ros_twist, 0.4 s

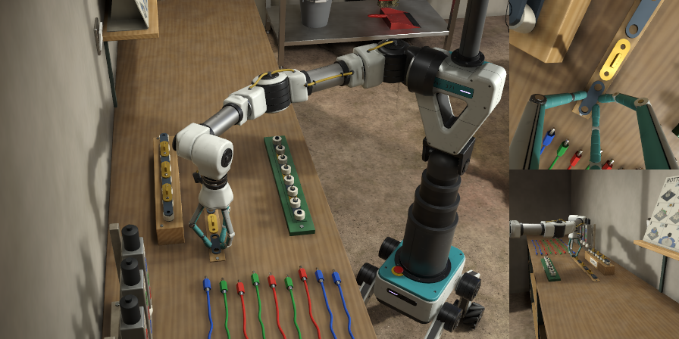R 732 -320 19, 0 0 -100, -71 70 0, 20, tips 0 -22 199, 9 9 198, -10 9 198. Base. Camera 1627 476 1185, -63 -48 -61, -60 80 0

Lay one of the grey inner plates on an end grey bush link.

twist: {linear: {x: -0.012, y: 0.005, z: 0.044}, angular: {x: 0.00, y: 0.00, z: 0.00}}
gripper: {position: 0.002}
thumb: {thumb_x: 0.000, thumb_y: -0.004, thumb_z: 0.001}
index: {index_x: 0.016, index_y: -0.007, index_z: 0.005}
middle: {middle_x: -0.009, middle_y: -0.005, middle_z: 0.002}
cmd_vel: {linear: {x: 0.000, y: 0.000}, angular: {z: 0.000}}
